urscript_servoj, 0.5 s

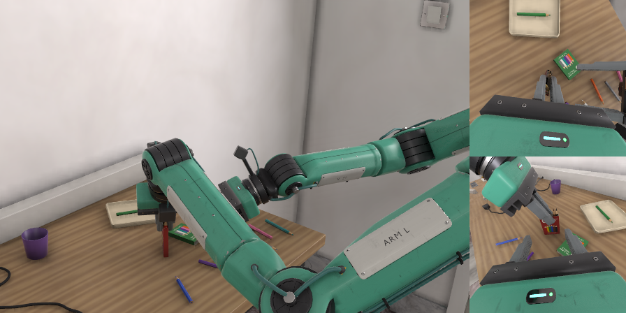R joints 54 -4 -74 70 -154 29 27, 664 287 870, 53 74 -41, 82 -58 0, 71. L joints 41 40 -29 84 -118 81 -23, 711 339 865, 34 -32 -88, -67 -75 1, 10. Torso joints 624. Camera 9 1065 1448, 54 -74 -39, -80 -60 4
servoj([0.9414, -0.0619, -1.2888, 1.2259, -2.6940, 0.5144, 0.4703]) # right
rq_move(91) # right
servoj([0.7228, 0.7019, -0.5089, 1.4665, -2.0610, 1.4056, -0.3968]) # left
rq_move(232) # left
set_torso([0.624])

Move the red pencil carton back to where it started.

servoj([0.7414, 0.7038, -0.5086, 1.4610, -2.0504, 1.4216, -0.4012]) # left
rq_move(239) # left
